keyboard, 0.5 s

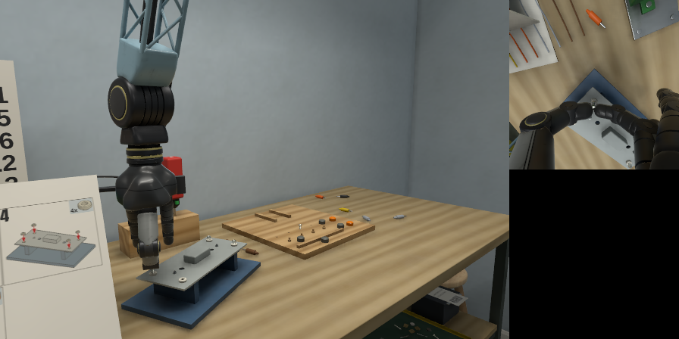R -187 267 615, 0 100 -2, -24 2 97, 1, tips 0 -14 158, 30 111 167, 0 10 160, -30 111 168. Camera 349, 0 17 99, 100 2 0

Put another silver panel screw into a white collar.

> f7 x1
